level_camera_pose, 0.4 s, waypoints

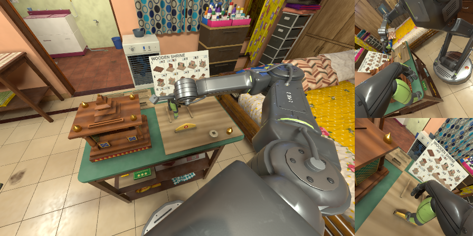R -17 425 420, 0 100 1, -28 0 96, 45, tips 15 16 124, 24 77 125, 6 77 125, -10 40 66, -22 40 59. L -434 311 45, 1 100 -2, -94 0 -35, 33, tips 15 -23 124, 24 -71 125, 6 -71 126, -10 -40 66, -21 -39 60. Base. Head -34 48. Camera 1351, 0 74 67, 100 0 0
R496606355500600501472500596045t500500500i500500500m500500500r500500500l500500500 L391578261501600498406500465033t500500500i500500500m500500500r500500500l500500500 B500500500 E500500

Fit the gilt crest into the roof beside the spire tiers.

R513622358500600500472500596045 L391578261500600498406500465033t501499500i500501500l500500499 E501500
